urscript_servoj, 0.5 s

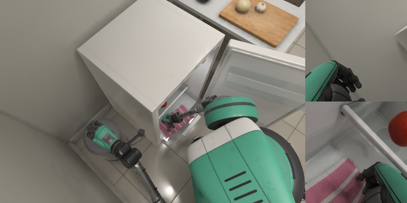R joints 20 28 -22 48 -1 -16 68, 352 -403 130, -17 14 -98, 80 -56 -22, 56, tips 15 -2 125, 16 93 127, 6 44 75, -10 40 67, -21 39 60. L joints 78 -3 -48 89 8 -43 27, 691 -209 804, 55 -46 -70, -54 44 -72, 20, tips 15 -29 125, 21 -64 125, 4 -64 125, -12 -65 122, -28 -68 109. Torso joints 21. Camera 425 42 1637, 2 -40 -92, -100 5 -5
servoj([0.3404, 0.4850, -0.3899, 0.8370, -0.0200, -0.2834, 1.1786]) # right
rq_move(107) # right
set_thumb([0.015, -0.002, 0.125]) # right
set_index([0.016, 0.093, 0.127]) # right
set_middle([0.006, 0.044, 0.075]) # right
set_ring([-0.010, 0.040, 0.067]) # right
set_little([-0.021, 0.039, 0.060]) # right
servoj([1.3587, -0.0509, -0.8444, 1.5527, 0.1354, -0.7528, 0.4730]) # left
rq_move(203) # left
set_thumb([0.015, -0.029, 0.125]) # left
set_index([0.021, -0.064, 0.125]) # left
set_middle([0.004, -0.064, 0.125]) # left
set_ring([-0.012, -0.065, 0.122]) # left
set_little([-0.028, -0.068, 0.109]) # left
set_torso([0.021])

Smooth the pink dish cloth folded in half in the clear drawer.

servoj([0.4876, 0.3906, -0.3984, 0.5362, -0.0568, -0.1406, 1.1529]) # right
rq_move(189) # right
set_thumb([0.016, 0.026, 0.123]) # right
set_index([0.016, 0.073, 0.126]) # right
set_middle([0.006, 0.044, 0.071]) # right
set_ring([-0.010, 0.040, 0.064]) # right
set_little([-0.021, 0.039, 0.058]) # right
servoj([1.3596, -0.0519, -0.8446, 1.5491, 0.1363, -0.7509, 0.4725]) # left
rq_move(201) # left
set_thumb([0.015, -0.029, 0.124]) # left
set_middle([0.004, -0.064, 0.126]) # left
set_ring([-0.013, -0.065, 0.122]) # left
